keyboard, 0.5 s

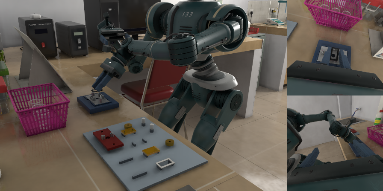R -115 206 1225, 42 20 -89, -90 -3 -43, 110. L -186 344 992, -63 68 -39, -52 0 85, 25. Base. Camera 421, 0 36 93, 100 1 0

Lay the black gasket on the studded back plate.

L> a1 f1 x3
